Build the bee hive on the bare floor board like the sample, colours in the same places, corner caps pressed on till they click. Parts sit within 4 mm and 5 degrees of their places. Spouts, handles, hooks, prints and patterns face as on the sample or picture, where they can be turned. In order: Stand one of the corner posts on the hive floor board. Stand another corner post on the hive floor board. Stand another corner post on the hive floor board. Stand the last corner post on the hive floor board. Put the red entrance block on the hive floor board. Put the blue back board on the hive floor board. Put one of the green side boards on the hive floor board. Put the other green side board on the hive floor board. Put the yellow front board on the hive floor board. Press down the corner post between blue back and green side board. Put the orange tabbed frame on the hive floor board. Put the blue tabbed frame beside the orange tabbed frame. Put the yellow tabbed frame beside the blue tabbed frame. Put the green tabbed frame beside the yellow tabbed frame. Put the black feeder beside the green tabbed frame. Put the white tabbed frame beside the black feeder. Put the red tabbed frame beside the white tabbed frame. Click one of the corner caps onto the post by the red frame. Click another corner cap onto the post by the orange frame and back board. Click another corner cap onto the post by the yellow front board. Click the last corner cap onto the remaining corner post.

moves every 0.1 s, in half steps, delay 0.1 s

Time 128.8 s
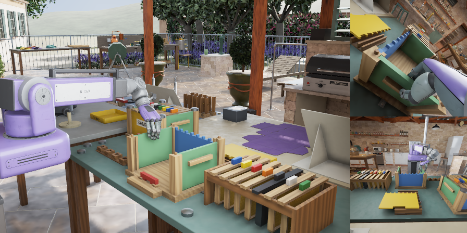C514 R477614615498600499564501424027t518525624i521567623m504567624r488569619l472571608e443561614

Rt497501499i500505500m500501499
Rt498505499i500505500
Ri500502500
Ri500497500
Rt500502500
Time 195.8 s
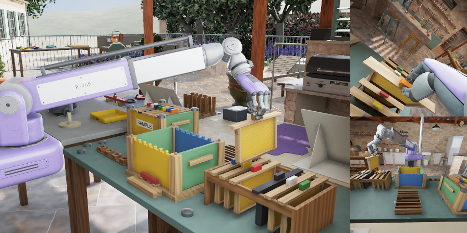C514 R565568527501600500565500424009t514534623i522557622m504558623r488566620l472568608e522523538

R400490583
R400490583
R400490583
R403490580t500510497
R404492581
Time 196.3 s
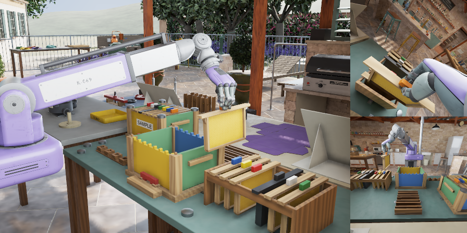C514 R541565547501600500565499424009t515534623i522557622m504558623r488566620l472568608e500521554

R408492577
R415492572
R427492561
R444496547
R460498531
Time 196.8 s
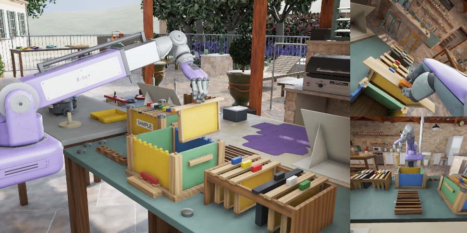C514 R521563564501600500565499424009t515534623i522557622m504558623r488566620l472568608e481519569

R475498520
R487498510
R495498503
hold
hold
hold
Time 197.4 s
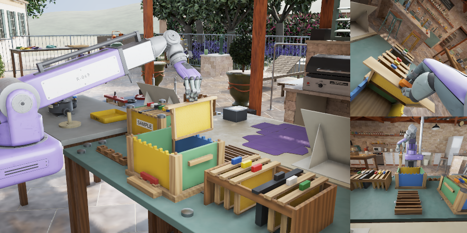C514 R516563569500600500565500424009t515534623i522557622m504558623r488566620l472568608e476519573

hold
hold
R501498496
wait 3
R500510497503500503500
R501526496505500507500
R502548494505502507500
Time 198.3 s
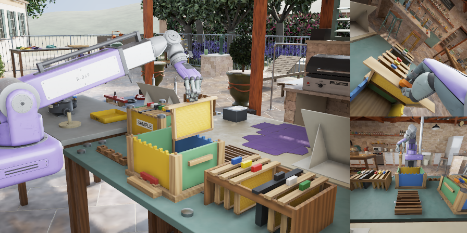C514 R517564568500600500565500424009t515534623i522557622m504558623r488566620l472568608e476519572

R504566495505502507500
R500582497
R500590497
R498594499
R498590499
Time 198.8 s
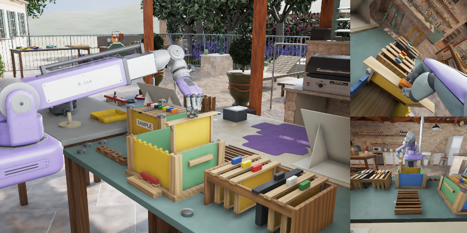C514 R517580568495600503564506423009t515534623i522557622m504558623r488566620l472568608e478532571

R498578499
R500566497
R500550497
R498536499
R498528499
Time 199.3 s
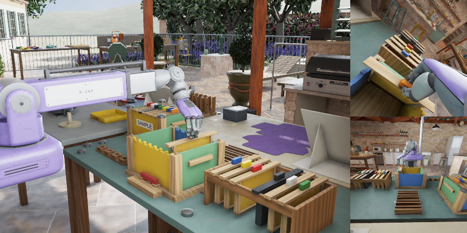C514 R517599568495600503564506423009t515534623i522557622m504558623r488566620l472568608e478548571

R498526499
R500524497
R501518498
R501510498
hold
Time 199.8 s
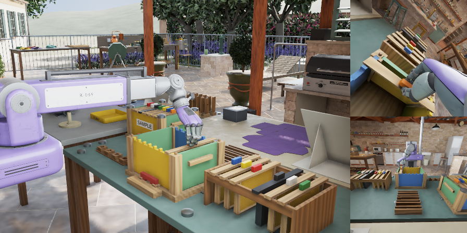C514 R517606568495600503564506423009t514534623i522557622m504558623r488566620l472568608e478553571

hold
Rt500492500i500499500m500499500
Rt502487500i500499500m499500500
R498500499t504487500m500501500
Rt502486499i500501500m500501500
Rt499495499i500501500
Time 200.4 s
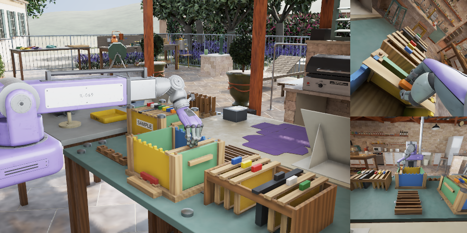C514 R517606568495600503564506423019t516523623i522557622m504558622r488566620l472568608e478554571

Rt497500500i500499500
Rt498504500i500499500
hold
hold
hold
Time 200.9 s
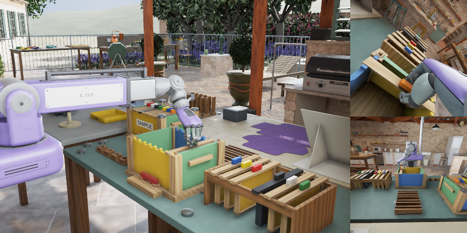C514 R517606568495600503564506423022t515521623i522557622m504558622r488566620l472568608e478554571

R501486496
R504470493t500499500
R508444491i500501500r500501500l500501500
R516430487498500499500t500500499i500505501m500506500l500502500
R546452468497500497500t500502499i500508501m500508500l500501500
R580488447498498496500t500504500i500508501
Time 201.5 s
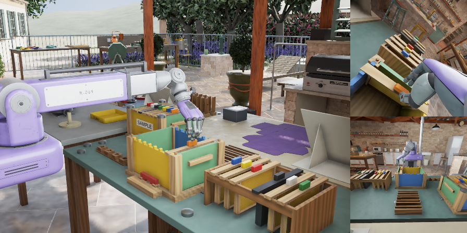C514 R518598567496600503564505423024t515520622i522559622m504559622r487566620l472568608e479547570

R600518433498498496500t500504500
R601528431497498495500t500504500
R596530434t500504500i499501500
R589528439497500495500t500504500
R576524449
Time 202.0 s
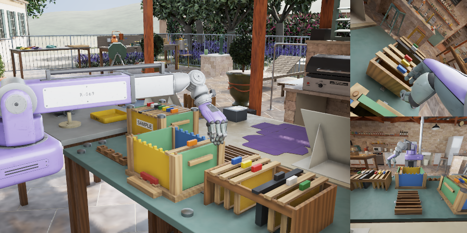C514 R540600552498600501565502424026t515526622i521566623m504566622r487567620l472569608e497549559

R559520459
R542514470
R527508481497500497500
R513504490
R504500495
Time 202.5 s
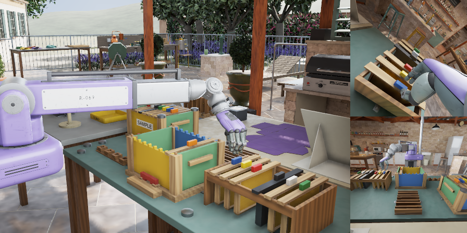C514 R554604543500600500565500424023t515528622i521567623m504566622r487567620l472569608e510553553

hold
hold
hold
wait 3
R497498500
hold
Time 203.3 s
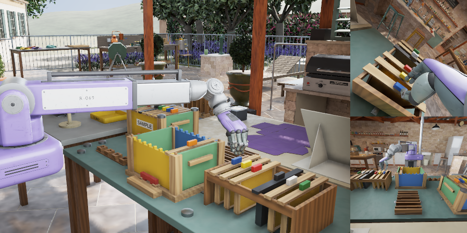C514 R555604543500600499565499424023t515528622i521567623m504566622r487567620l472569608e510554553

hold
hold
R500512500
R500526500503498500500
R500538500
R498538499
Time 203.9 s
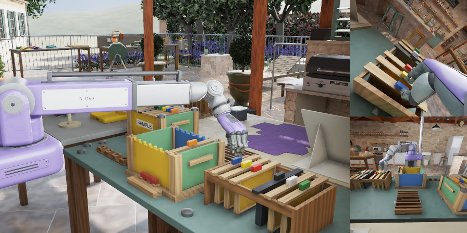C514 R555607543500600499565499424023t515528622i521567623m504566622r487567620l472569608e510556553

R498532499
R498526499
hold
R500504500
hold
